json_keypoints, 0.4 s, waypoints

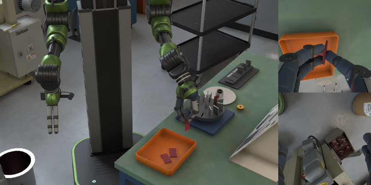R 398 -283 73, 27 -5 -96, 96 -9 27, 126, tips 0 -75 146, 12 74 147, -12 74 147. L 540 226 120, 27 -3 -96, 77 61 20, 0, tips 0 8 145, 12 -8 146, -12 -7 146. Base. Camera 1739 -213 1084, -82 17 -55, 21 98 0
{"right": {"points": [365.9, -277.1, 188.5, 327.8, -276.5, 53.3, 467.9, -289.2, 92.6], "thumb": [0.0, -74.9, 145.6], "index": [11.5, 73.7, 146.7], "middle": [-11.5, 73.7, 146.7]}, "left": {"points": [507.0, 229.8, 234.9, 547.3, 231.9, 121.5, 532.0, 219.7, 117.5], "thumb": [0.0, 8.0, 144.8], "index": [11.5, -7.8, 146.2], "middle": [-11.5, -7.4, 146.5]}, "base": [0.0, 0.0, 0.000]}

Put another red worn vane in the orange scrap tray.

{"right": {"points": [365.4, -277.0, 188.7, 327.3, -276.5, 53.4, 467.5, -289.1, 92.9], "index": [11.5, 73.6, 146.8], "middle": [-11.5, 73.6, 146.8]}, "left": {"points": [503.6, 197.3, 188.3, 578.5, 191.0, 94.2, 563.6, 180.1, 85.3], "thumb": [0.0, -6.7, 137.0], "index": [11.5, 4.9, 140.5], "middle": [-11.5, 5.4, 140.9]}, "base": [0.0, -0.1, 0.000]}
